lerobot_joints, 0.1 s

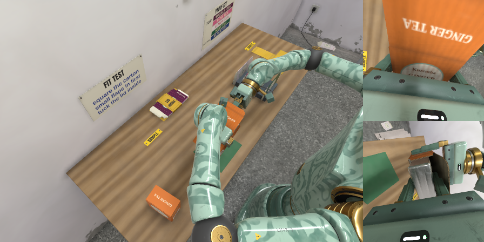R joints 81 26 -74 101 -91 49 -130, 464 95 226, -1 89 -45, 0 45 89, 44. L joints 109 49 -98 108 132 -84 171, 466 157 185, 0 -35 -94, -100 0 0, 103. Torso joints 318. Base. Camera 320 523 847, 36 -42 -83, -76 -65 0
{"right_j1.pos": 81.4, "right_j2.pos": 25.7, "right_j3.pos": -74.0, "right_j4.pos": 101.2, "right_j5.pos": -90.7, "right_j6.pos": 49.1, "right_j7.pos": -130.5, "right_grip.pos": 40, "left_j1.pos": 108.8, "left_j2.pos": 49.4, "left_j3.pos": -97.9, "left_j4.pos": 108.4, "left_j5.pos": 132.5, "left_j6.pos": -84.2, "left_j7.pos": 170.5, "left_grip.pos": 93, "t1.pos": 317.7, "forward.pos": 0.0, "left.pos": 0.0, "turn_left.pos": 0.0}

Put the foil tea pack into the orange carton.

{"right_j1.pos": 81.3, "right_j2.pos": 25.8, "right_j3.pos": -73.9, "right_j4.pos": 101.2, "right_j5.pos": -90.6, "right_j6.pos": 49.1, "right_j7.pos": -130.6, "right_grip.pos": 49, "left_j1.pos": 108.8, "left_j2.pos": 49.4, "left_j3.pos": -97.9, "left_j4.pos": 108.4, "left_j5.pos": 132.5, "left_j6.pos": -84.2, "left_j7.pos": 170.5, "left_grip.pos": 90, "t1.pos": 317.7, "forward.pos": -0.1, "left.pos": 0.0, "turn_left.pos": 0.0}
